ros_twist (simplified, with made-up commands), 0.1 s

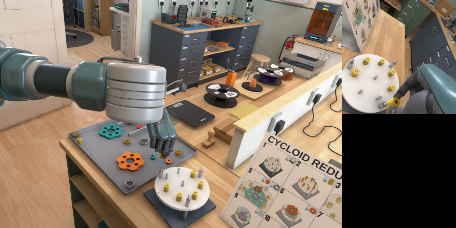R 404 -375 167, 0 0 -100, -32 -95 0, 4, tips 15 33 124, 16 57 126, 7 45 63, -10 43 56, -22 42 51. Base. Camera -46 -775 659, 65 56 -51, 70 -70 12

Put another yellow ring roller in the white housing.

twist: {linear: {x: 0.008, y: -0.045, z: -0.118}, angular: {x: -0.02, y: 0.00, z: -0.05}}
gripper: {position: 0.000}
thumb: {thumb_x: 0.000, thumb_y: 0.000, thumb_z: 0.000}
index: {index_x: 0.000, index_y: 0.000, index_z: 0.000}
middle: {middle_x: 0.000, middle_y: 0.000, middle_z: 0.000}
ring: {ring_x: 0.000, ring_y: 0.000, ring_z: 0.000}
little: {little_x: 0.000, little_y: 0.000, little_z: 0.000}
cmd_vel: {linear: {x: 0.000, y: 0.000}, angular: {z: 0.00}}
